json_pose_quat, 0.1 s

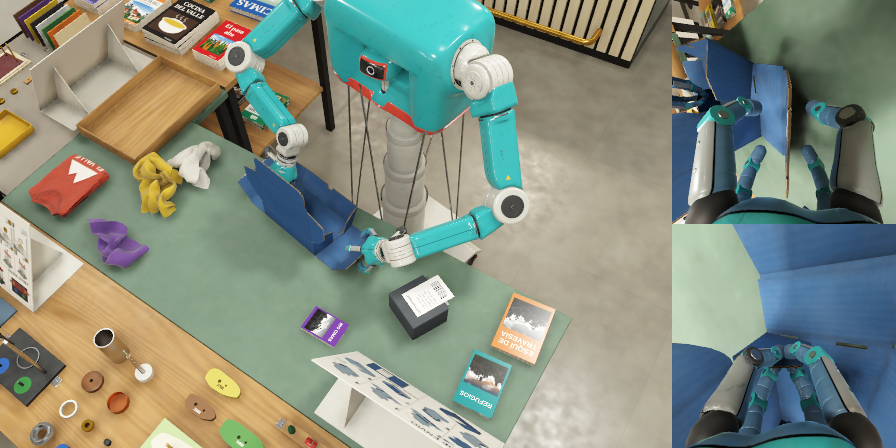R 443 -120 48, 44 -3 -90, -58 76 -31, 0, tips 0 -6 123, 7 0 122, 0 8 123, -8 0 123. L 403 206 46, 1 -68 -73, -71 51 -48, 66, tips 0 40 123, 39 0 123, 0 -40 123, -39 0 123. Base. Camera 994 894 1501, -34 -46 -82, -72 69 -8
{"right": {"position": [0.443, -0.120, 0.048], "rotation": [0.207, -0.336, 0.914, -0.094], "gripper": 0.000, "thumb": [0.000, -0.006, 0.123], "index": [0.007, 0.000, 0.122], "middle": [0.000, 0.008, 0.123], "ring": [-0.008, 0.000, 0.123]}, "left": {"position": [0.403, 0.206, 0.046], "rotation": [0.138, 0.362, -0.858, 0.338], "gripper": 0.066, "thumb": [0.000, 0.040, 0.123], "index": [0.039, 0.000, 0.123], "middle": [0.000, -0.040, 0.123], "ring": [-0.039, 0.000, 0.123]}, "base": [0.000, 0.000, 0.000]}

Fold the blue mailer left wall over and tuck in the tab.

{"right": {"position": [0.441, -0.123, 0.031], "rotation": [0.193, -0.337, 0.917, -0.092], "thumb": [0.000, 0.019, 0.104], "index": [-0.023, -0.001, 0.097], "middle": [0.000, -0.024, 0.095], "ring": [0.025, -0.001, 0.095]}, "left": {"position": [0.412, 0.183, 0.042], "rotation": [0.134, 0.367, -0.858, 0.332], "gripper": 0.065, "thumb": [0.000, 0.039, 0.123], "index": [0.040, 0.000, 0.123]}}
